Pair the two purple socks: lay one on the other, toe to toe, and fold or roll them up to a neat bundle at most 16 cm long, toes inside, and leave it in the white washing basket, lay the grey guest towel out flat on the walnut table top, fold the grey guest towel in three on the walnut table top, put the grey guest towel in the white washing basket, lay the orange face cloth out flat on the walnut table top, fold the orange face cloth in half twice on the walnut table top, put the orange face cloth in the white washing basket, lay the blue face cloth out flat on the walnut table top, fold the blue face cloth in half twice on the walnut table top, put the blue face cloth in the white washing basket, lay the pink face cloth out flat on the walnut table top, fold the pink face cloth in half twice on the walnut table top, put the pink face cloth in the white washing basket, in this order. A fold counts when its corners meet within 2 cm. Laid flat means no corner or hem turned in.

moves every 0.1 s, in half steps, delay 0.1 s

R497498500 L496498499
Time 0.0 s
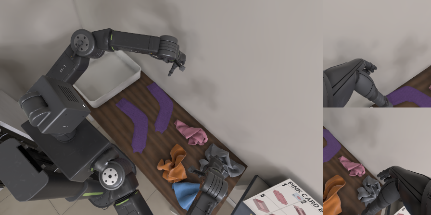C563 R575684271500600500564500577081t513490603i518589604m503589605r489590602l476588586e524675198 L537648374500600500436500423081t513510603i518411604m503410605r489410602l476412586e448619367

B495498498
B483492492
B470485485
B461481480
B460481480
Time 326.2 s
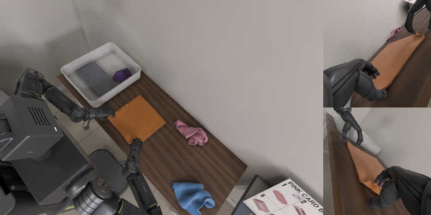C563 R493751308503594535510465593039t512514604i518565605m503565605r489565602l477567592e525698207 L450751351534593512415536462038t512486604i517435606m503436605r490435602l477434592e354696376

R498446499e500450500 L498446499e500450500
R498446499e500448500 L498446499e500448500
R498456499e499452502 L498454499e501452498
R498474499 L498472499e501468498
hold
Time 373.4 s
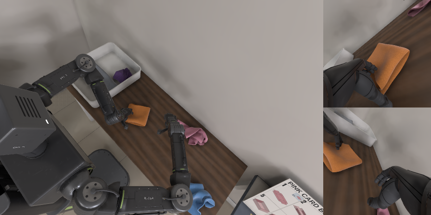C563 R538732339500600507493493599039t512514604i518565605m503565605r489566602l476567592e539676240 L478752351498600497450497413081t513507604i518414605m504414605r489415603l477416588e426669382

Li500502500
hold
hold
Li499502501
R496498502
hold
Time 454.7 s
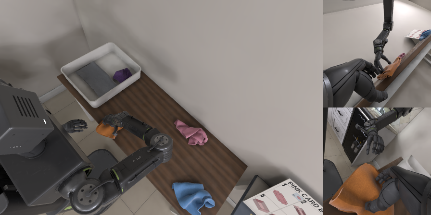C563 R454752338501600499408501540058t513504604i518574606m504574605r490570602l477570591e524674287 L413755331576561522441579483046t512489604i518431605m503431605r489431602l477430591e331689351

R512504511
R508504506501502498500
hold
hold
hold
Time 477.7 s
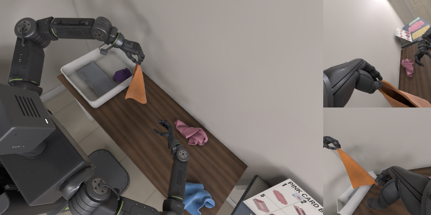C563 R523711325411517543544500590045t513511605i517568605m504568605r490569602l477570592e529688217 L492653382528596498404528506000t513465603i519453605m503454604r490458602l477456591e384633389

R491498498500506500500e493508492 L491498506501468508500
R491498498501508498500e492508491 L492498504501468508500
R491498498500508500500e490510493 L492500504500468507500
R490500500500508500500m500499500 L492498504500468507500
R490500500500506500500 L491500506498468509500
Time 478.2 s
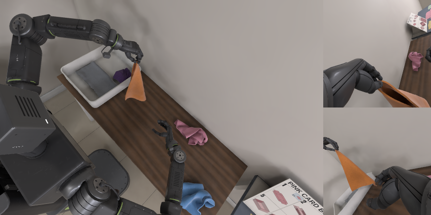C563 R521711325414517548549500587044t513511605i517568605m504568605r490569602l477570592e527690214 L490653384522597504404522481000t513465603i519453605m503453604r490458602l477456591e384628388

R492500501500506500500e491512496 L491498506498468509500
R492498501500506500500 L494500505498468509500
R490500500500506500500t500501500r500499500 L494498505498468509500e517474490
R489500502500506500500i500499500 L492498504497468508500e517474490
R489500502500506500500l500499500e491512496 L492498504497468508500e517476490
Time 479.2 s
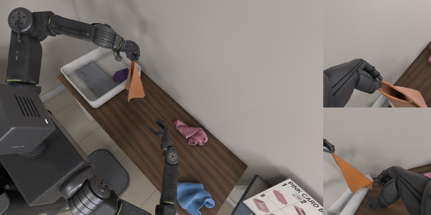C563 R518711327419517556557501582042t513512605i517567605m504567605r490567602l477569592e524693211 L487654387507600506423509437000t512465603i519453605m503453604r490458602l477456591e391619384

R488500503503506500500 L492498504495468506500e518458476
R488500503500506500500 L492500504494468505500e518458473
R488502503500506500500r500499500l500499500 L492498504496468505500e519458472
R489502504500506500500i500499500m500499500 L494500505495470504500e520458470
R489500504500506500500 L494498505495470504500e522462471
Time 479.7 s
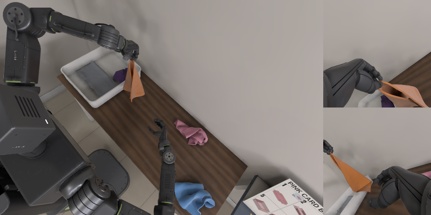C563 R516712328422517560561500579041t513513605i517566605m504566605r490566602l477568592e523694211 L486654388502600503440503420000t512465603i519453605m503453604r490458602l477456591e395609378

R490500503 L494498505495476504500e518474479
R493500502500504500500 L494498501498484503500
L496498499499492502500
L497498500
hold
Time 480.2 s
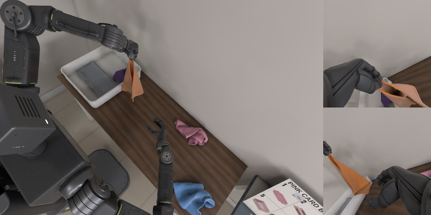C563 R515712329424517562563500578041t513513605i517566605m504566605r490566602l477568592e523694211 L485654389500600500450500413000t512465603i519453605m503453604r490458602l477456591e397606375

hold
hold
hold
hold
hold
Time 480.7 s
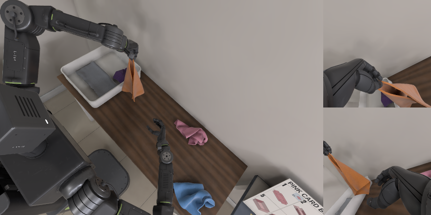C563 R515712329424517562563500578041t513513605i517566605m504566605r490566602l477568592e523694211 L485654389500600500450500413000t512465603i519453605m503453604r490458602l477456591e397606375

hold
hold
hold
hold
hold
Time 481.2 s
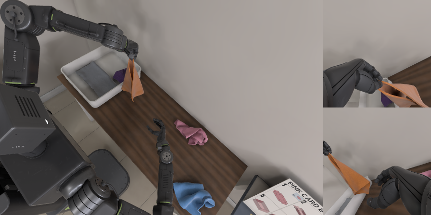C563 R515712329424517562563500578041t513513605i517566605m504566605r490566602l477568592e523694211 L485654389500600500450500413000t512465603i519453605m503453604r490458602l477456591e397606375

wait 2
R491498506500504497500
R481494516500510497500r500499500l500499500
R465492529500518493500t500505500i500497500m500498500
R453488542500526490500t500502500i500499500r500499500l500499500
R447488550498532489500t500504500i500497500l500499500
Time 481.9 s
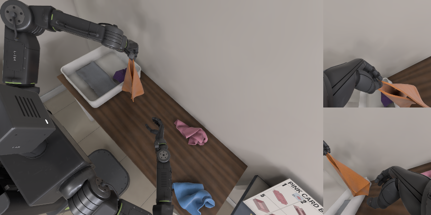C563 R510711334430519569570498571036t513515605i517564605m504564605r490565602l477567592e526692214 L485654389500600500450500413000t512465603i519453605m503453604r490458602l477456591e397606375

R447488550498534489500t500501500i500499500r500499500l500499500
R449494547496532489500t500499500r500499500l500499500
R452498544496530489500t500499500m500499500r500498500l500499500
R453502542496528489500l500499500
R455502543496528489500l500498500 L497498498
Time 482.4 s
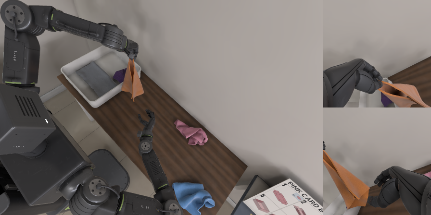C563 R501710344449525582584493554035t513515605i517563605m504563605r490564602l477566592e532690230 L485654389500600500450500413000t512465603i519453605m503453604r490458602l477456591e397606375

R457504543494526491500t500501500i500499500m500499500l500499500
R459506541496524492500r500499500l500499500
R461508538495522494500t500505499i500497499m500499499
R462510537495522494500t500502500i500499500m500499500r500498500l500499500
R466512535496520495500t500504499i500498500m500499500l500499500
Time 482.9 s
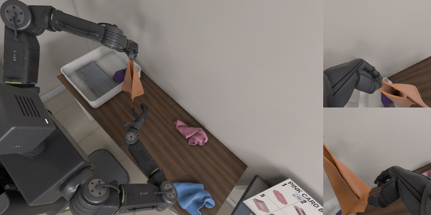C563 R493712354467531589592489538031t513518604i517561605m504562605r490562602l477564592e527700246 L485654389500600500450500413000t512465603i519453605m503453604r490458602l477456591e397606375

R471514531498518493500t500508499i500496500m500498500
R477512523498514496500t500499500i501500500m500499500
R486508515498510496500i500502500
R492504507
hold
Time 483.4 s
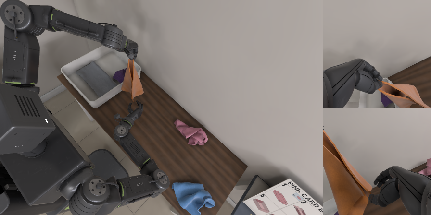C563 R488715360479534592595486527029t513519604i518561605m504561605r490561602l477563592e521705255 L485654389500600500450500413000t512465603i519453605m503453604r490458602l477456591e397606375

hold
hold
R499498502
R499500504l500499500
R499502512i500499500
R498504516i500501500r500499500
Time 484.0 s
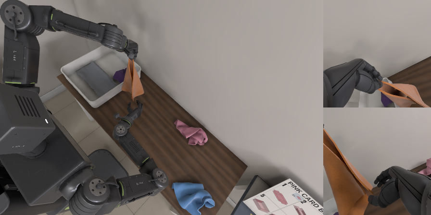C563 R488715361479534592595486527030t513518604i517561605m504561605r490561602l477563592e521705256 L485654389500600500450500413000t512465603i519453605m503453604r490458602l477456591e397606375

R498506519t500504500i500498500m500499500
R498506519t500501500l500499500
R498506516t500503500
R498504513t499500500i500499500m500499500r500499500l500498500
R498502509t500503500i500499500
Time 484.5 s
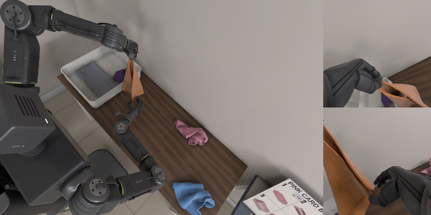C563 R488716366479534592595486527026t513521604i517559605m504559605r490560602l477561592e519706259 L485654389500600500450500413000t512465603i519453605m503453604r490458602l477456591e397606375

Rt500499500
R499500502
hold
Rt500501500r500498500l500498500
Rt500506499i500498500m500499500
Rt500501500i500499500m500498500
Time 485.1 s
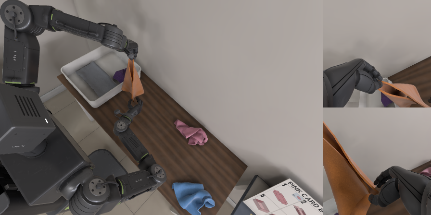C563 R488717367479534592595486527025t513521604i517558605m504559605r490558602l477559592e519706260 L485654389500600500450500413000t512465603i519453605m503453604r490458602l477456591e397606375

Rt500502500i500499500m500499500r500495500l500496500
Rt501507498i500496499m500498499l500496500
Rt500501500i500499500m499500500r500498500l500499500
Rt500503500i500498500m500499500r500498500l501498500
Rt499499502i500498501m500496501r499500500l501500500
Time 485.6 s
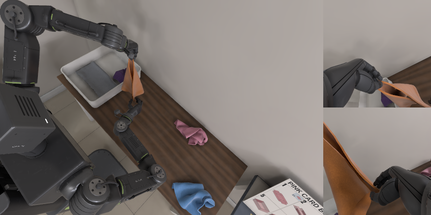C563 R488717366479534592595486527018t513526604i517555605m503557605r490553602l477556592e519706260 L485654389500600500450500413000t512465603i519453605m503453604r490458602l477456591e397606375

Rt500501500i500499500m500499500r500498500l500498500
Rt500499500i500499500m500499500r500501500l500501500
Rt500502500i500496500m500495500r500498500l500497500
Rt500504500i500498500m500499500r500496500l500496500
Rt500500501m500499500r500498500l500498500
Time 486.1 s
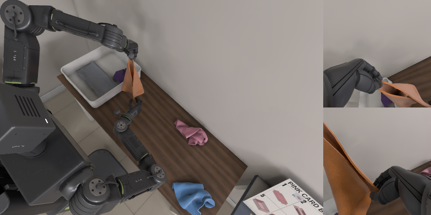C563 R488717366479534592595486527011t513528604i517551605m503552605r489551602l477552592e519706260 L485654389500600500450500413000t512465603i519453605m503453604r490458602l477456591e397606375

Rt500501500i500499500m500499500r500497500l500497500
Rt500506498i500496499m500497499r500496500l500496500
Rt501512496i500492498m500495499l500496500
Rt501513496i500492498m500496499r500497500l500497500
Rm500497499
Rt501509497i500494498m500497499r500498500l500498500
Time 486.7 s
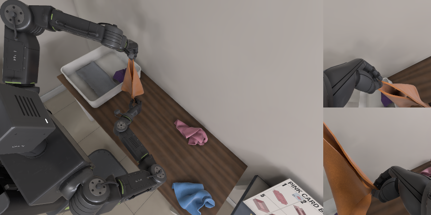C563 R488717366479534592595486527001t513535603i518548605m503548604r489545602l477547592e519706260 L485654389500600500450500413000t512465603i519453605m503453604r490458602l477456591e397606375

Rt501509496r500498500
Ri499493497
Rm500497499l500499500
hold
Ri500493498
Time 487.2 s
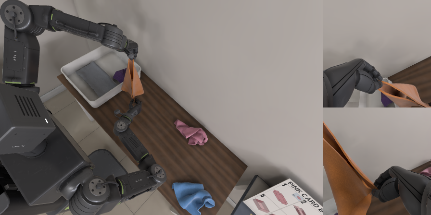C563 R488717366479534592595486527000t513535603i517547605m503547604r489544602l476545592e519706260 L485654389500600500450500413000t512465603i519453605m503453604r490458602l477456591e397606375

hold
hold
hold
hold
hold
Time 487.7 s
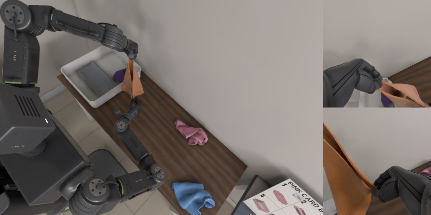C563 R488717366479534592595486527000t513535603i517547605m503547604r489544602l476545592e519706260 L485654389500600500450500413000t512465603i519453605m503453604r490458602l477456591e397606375

hold
R500498497
hold
hold
R500500497
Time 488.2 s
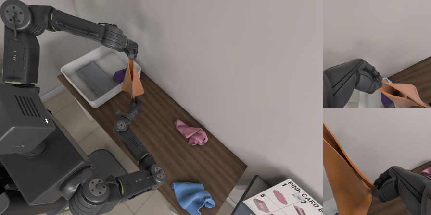C563 R488717366479534592595486527000t513535603i517547605m503547604r489544602l476545592e519706260 L485654389500600500450500413000t512465603i519453605m503453604r490458602l477456591e397606375

R502500497502498501500
R505498494502494504500 L498500499503502500500
R513496490504486508500 L500502500503504500500
R522492487506478512500e537470465 L502506501504508498500
R530490483508470513500 L502508501505510496500
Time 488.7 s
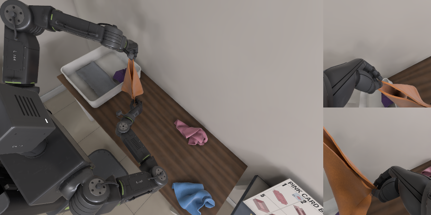C563 R490716365471531591594489534000t513534603i517547605m503547604r489543602l476545592e522704256 L485654389500600502448502415000t512465603i519453605m503453604r490458602l477456591e397606376

R536490482505466514500 L502512501506512495500
R536488479503464512500 L502512504509512494500
R537486481503464510500 L502514504508512493500
R537486481502464507500 L502514504508512493500
R537484481502464504500 L502514504508514493500
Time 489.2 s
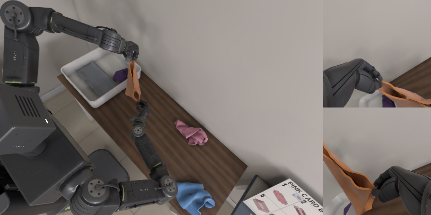C563 R498713361443524579581496559000t513534603i517547605m503547604r489543602l476545592e530694245 L486658391506600508440509421000t512465603i519453605m503453604r490458602l477456591e394609377

R537484481499462502500t501510497e527454471 L503514502510514493500
R538484479498460499500e523456477 L503514502510514493500
R538482479497458498500r500499500 L503516502509512492500
R538482479498458496500t501511496i500492498m500497500l500499500 L505518504510512490500
R540482480496460495500i500492497e500500490 L505518504510512490500
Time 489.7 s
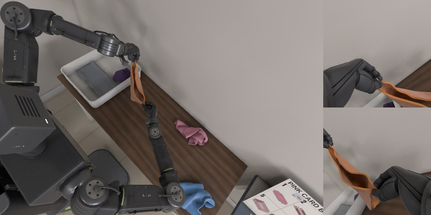C563 R506710356422526558559496581000t513534603i518547605m503547605r489543602l476544592e535686240 L488662392513598514433519428000t512465603i519453605m503453604r490458602l477456591e392611380

R539482482496462495500r500499500 L505520504510514490500
R537482481495466494500t501512495i499492497m501497499r500499500l500499500 L505518504508514489500
R535478484496470492500 L505520504510516487500e490518510
R534476488498476486500 L505520506510516487500
R533474493498480479500 L506522505511516488500
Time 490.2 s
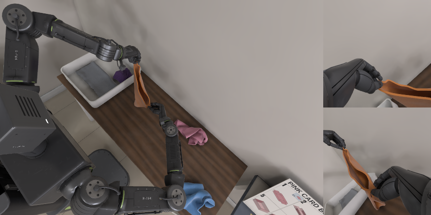C563 R513706352413532539539496592000t513534603i518546605m504546605r489542602l476543592e535685240 L490666393522596519428529437000t513465603i519453605m503453604r490458602l477456591e389615382

R532474497501482473500 L508520509510516487500
R533474500503484467500 L511520508511518486500
R533472503505488461500 L511522508509518484500
R533472503507492458500 L510522510509518484500
R528474503506496462500 L508520509508516486500
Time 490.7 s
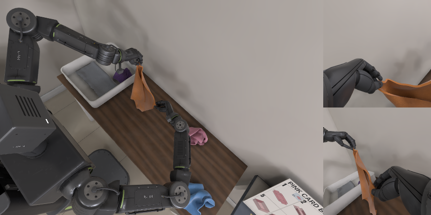C563 R521702352421553530527486595000t513535603i518546605m504546605r489542602l476543592e538678243 L493671396534591523424541450000t513465603i519453605m503453604r490458602l477456591e387622386

R519480502507500470500 L505514506508512489500
R510486500504500481500 L503508502506508492500
hold
hold
hold
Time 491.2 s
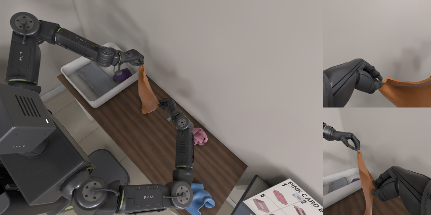C563 R524699353429563531524479595000t513535603i518546605m504546605r489542602l476543592e539675243 L494673397541588524424547456000t513464603i519453605m503453604r490458602l477456591e386627387

hold
hold
hold
L500498497
hold
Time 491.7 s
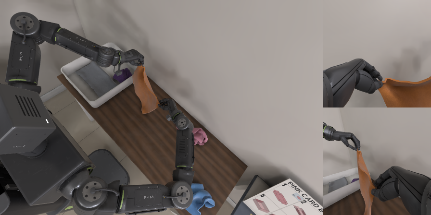C563 R524699353429563531524479595000t513535603i518546605m504546605r489542602l476543592e539675243 L494673397541588524424547456000t513464603i519453605m503453604r490458602l477456591e386627387

hold
L498498499
hold
hold
hold
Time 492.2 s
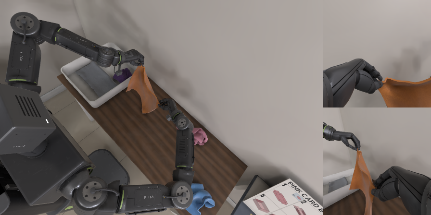C563 R524699353429563531524479595000t513535603i518546605m504546605r489542602l476543592e539675243 L495673397541588524424547456000t513464603i519453605m503453604r490458602l477456591e386627387

hold
hold
hold
hold
hold
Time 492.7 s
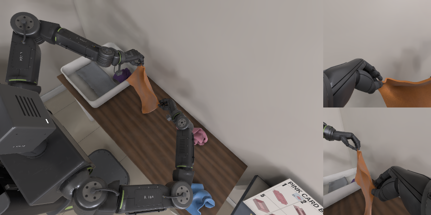C563 R524699353429563531524479595000t513535603i518546605m504546605r489542602l476543592e539675243 L495673397541588524424547456000t513464603i519453605m503453604r490458602l477456591e386627387

hold
hold
hold
hold
hold
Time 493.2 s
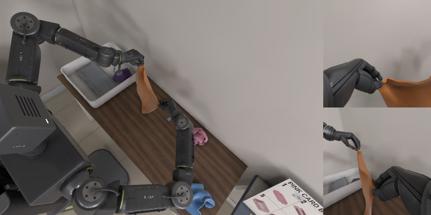C563 R524699353429563531524479595000t513535603i518546605m504546605r489542602l476543592e539675243 L495673397541588524424547456000t513464603i519453605m503453604r490458602l477456591e386627387

hold
hold
hold
hold
hold
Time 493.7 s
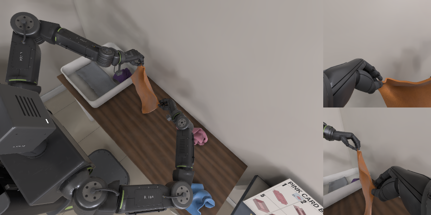C563 R524699353429563531524479595000t513535603i518546605m504546605r489542602l476543592e539675243 L495673397541588524424547456000t513464603i519453605m503453604r490458602l477456591e386627387

hold
hold
hold
hold
hold
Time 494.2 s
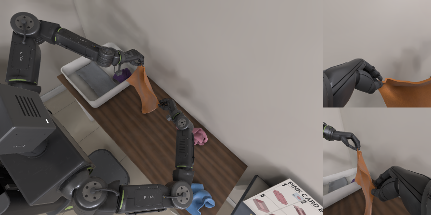C563 R524699353429563531524479595000t513535603i518546605m504546605r489542602l476543592e539675243 L495673397541588524424547456000t513464603i519453605m503453604r490458602l477456591e386627387

hold
hold
hold
R503496500501502496500 L500500500
R507490500503502490500 L502502501502502497500
R517482500506506482500 L506508502502506494500
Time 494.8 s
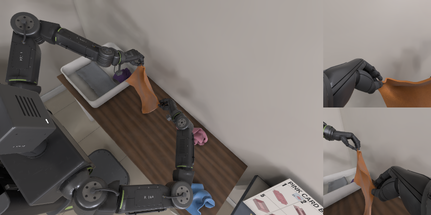C563 R525699353431565533524477595000t513535603i518546605m504546605r489542602l476543592e539675243 L495673397542588524424548457000t513464603i519453605m503453604r490458602l477456591e386627387

R524474501509508474500 L508512503504508491500
R527472501511510468500e508466489 L509514504506510489500
R529470502511512466500e507468490 L509514504506510489500
R529472502511514466500e507466488 L508514506506508489500
R529474502511514466500e506468489 L508514506506508489500
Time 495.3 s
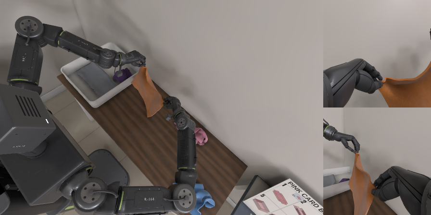C563 R533693354452576544525464590000t513535603i518546605m504546605r489542602l476543592e541668240 L498676399550583524425555464000t513464603i519453605m503453604r490458602l477456591e385633389

R529476502513516467500 L508516506504508491500
R526478502513516467500 L508516506504508491500
R525478504511518468500 L506514505503506490500
R522480501510520470500 L506514505502506491500
R519480502512520471500 L506512505500508490500
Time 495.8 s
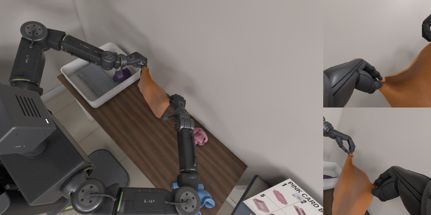C563 R539689355475580554526452584000t513535603i518547605m504546605r489542602l476543592e542660238 L500679400556580524427561469000t513464603i519453606m503453604r490458602l477456591e385640391

R518482503512522471500 L505514504500508490500
R519484504512524471500 L505512504500508490500
R521484506513526472500 L505514504499508492500
R521484506512528474500 L505512504499508492500
R519486504511528476500 L503512502498508493500
